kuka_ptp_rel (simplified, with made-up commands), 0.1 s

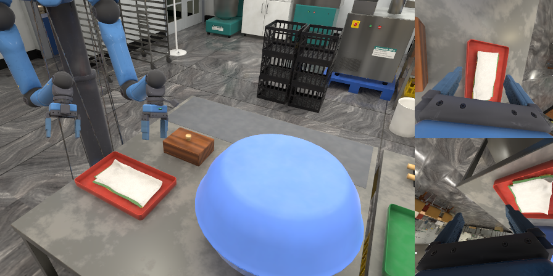R joints -42 2 123 -32 -95 7, 475 -18 202, 66 -11 -74, -26 90 -36, 94. L joints 21 17 109 19 -101 -151, 579 331 202, 47 -16 -87, 56 -71 43, 94. Torso joints 770. Base. Camera 1522 273 846, -78 23 -58, 28 96 1

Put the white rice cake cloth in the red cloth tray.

END
